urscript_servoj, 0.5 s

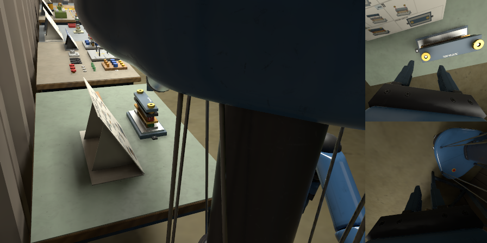R joints -25 -20 138 0 -111 -51, 293 -116 80, 11 5 -99, -97 24 -9, 26. L joints 33 58 54 0 -112 -103, 611 563 240, 0 0 -100, 94 35 0, 60. Torso joints 725. Base. Camera -506 -16 691, 84 32 -44, 38 -93 5
servoj([-0.4393, -0.3499, 2.4077, -0.0021, -1.9385, -0.8929]) # right
rq_move(184) # right
servoj([0.5784, 1.0121, 0.9459, -0.0041, -1.9600, -1.7955]) # left
rq_move(92) # left
set_torso([0.725])
set_base([0.000, 0.000, 0.0000])

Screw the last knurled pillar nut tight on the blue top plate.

halt
